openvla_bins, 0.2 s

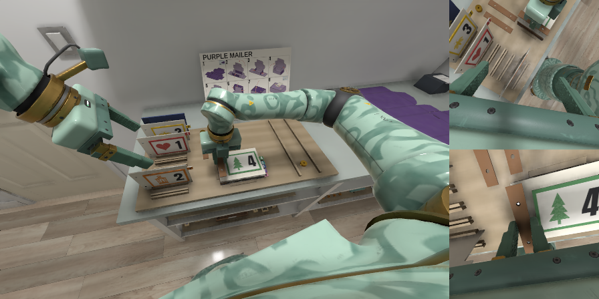R -15 35 505, -3 62 79, 98 -13 14, 21. L -183 -15 318, 40 37 84, 51 67 -54, 110. Base. Head -21 51. Camera 505, 0 -63 -78

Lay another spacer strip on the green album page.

128 135 137 128 128 128 1 128 128 128 128 128 128 255 128 128 128 128 128
